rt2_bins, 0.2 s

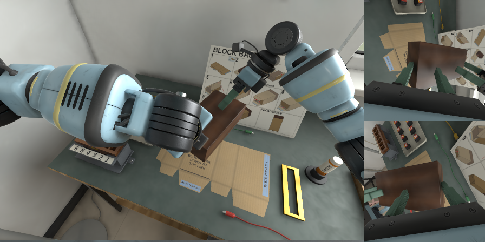R 567 -144 215, -6 47 -88, 79 -52 -33, 80. L 439 -31 212, 53 -21 -82, 56 -64 52, 53. Base. Head 0 49. Camera 177 1 563, 66 0 -75, 0 -100 0

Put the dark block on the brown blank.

0 128 128 128 128 128 128 74 128 128 128 128 128 128 138 128 131 129 128 128
